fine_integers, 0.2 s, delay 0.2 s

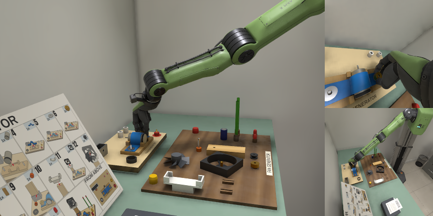R 384 -688 57, -4 1 -100, -34 -94 0, 11, tips 8 33 123, 26 57 125, 5 61 124, -10 43 56. Base. Camera 1095 57 428, -71 -65 -27, -67 75 -3
38446,-68807,5679,-30896,5417,633,1073,822,3320,12279,2581,5693,12482,493,6093,12431,-1013,4340,5599,0,0,0

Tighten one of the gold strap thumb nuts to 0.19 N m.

38304,-68782,5802,-30555,7268,-183,1,2720,8022,9279,1842,3139,11093,467,3572,10995,-1011,4303,5601,-3,0,1
